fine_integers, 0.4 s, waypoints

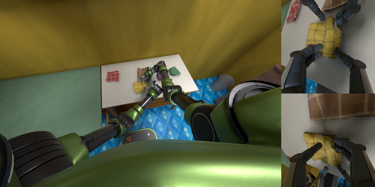R 642 -158 38, -2 41 -91, 0 -91 -41, 30, tips 0 -24 145, 12 23 147, -12 23 147. L 540 -164 34, 55 44 -71, 6 -87 -49, 30, tips 0 24 146, 12 -23 147, -12 -23 146. Base. Head -11 63. Camera 97 -14 853, 44 -9 -89, -19 -98 0
64196,-15793,3785,-27239,-52,331,3041,0,-2443,14526,1151,2290,14652,-1152,2326,14677,53961,-16449,3368,-25101,1254,-7807,3018,0,2439,14561,1152,-2295,14654,-1151,-2282,14643,0,0,0,-1917,10984

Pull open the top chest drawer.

64640,-16517,3933,-27896,-8,-87,3064,0,-2451,14522,1151,2303,14648,-1152,2336,14671,52213,-16108,4704,-26906,706,-8898,3064,0,2436,14561,1151,-2306,14648,-1151,-2386,14624,2,24,2,-1933,10984
